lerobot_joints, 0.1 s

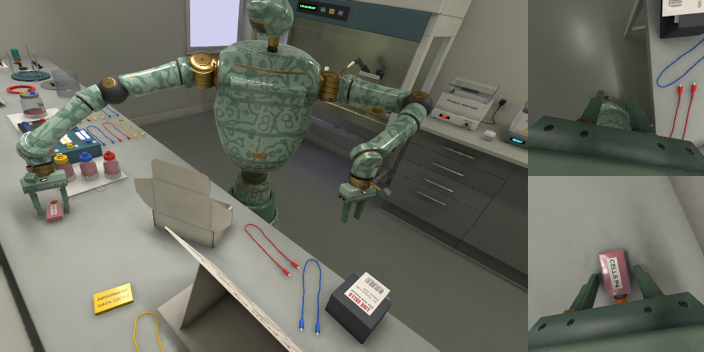R joints 67 70 -101 37 156 -64 -64, 409 -671 22, 26 16 -95, 51 -86 0, 62. L joints 108 54 -122 110 102 -77 102, 463 295 133, 12 6 -99, 38 -93 -1, 43. Torso joints 351. Base. Camera 1132 -91 705, -83 10 -55, 3 99 13
{"right_j1.pos": 66.5, "right_j2.pos": 69.7, "right_j3.pos": -101.4, "right_j4.pos": 37.3, "right_j5.pos": 155.6, "right_j6.pos": -63.7, "right_j7.pos": -64.1, "right_grip.pos": 56, "left_j1.pos": 107.8, "left_j2.pos": 54.2, "left_j3.pos": -122.1, "left_j4.pos": 110.4, "left_j5.pos": 101.5, "left_j6.pos": -77.0, "left_j7.pos": 102.1, "left_grip.pos": 39, "t1.pos": 351.0, "forward.pos": 0.0, "left.pos": 0.0, "turn_left.pos": 0.0}

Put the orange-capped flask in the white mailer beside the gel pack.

{"right_j1.pos": 66.4, "right_j2.pos": 69.5, "right_j3.pos": -101.4, "right_j4.pos": 37.0, "right_j5.pos": 155.8, "right_j6.pos": -63.8, "right_j7.pos": -64.2, "right_grip.pos": 53, "left_j1.pos": 107.8, "left_j2.pos": 54.2, "left_j3.pos": -122.1, "left_j4.pos": 110.4, "left_j5.pos": 101.6, "left_j6.pos": -77.0, "left_j7.pos": 102.1, "left_grip.pos": 39, "t1.pos": 351.0, "forward.pos": 0.1, "left.pos": 0.0, "turn_left.pos": 0.0}
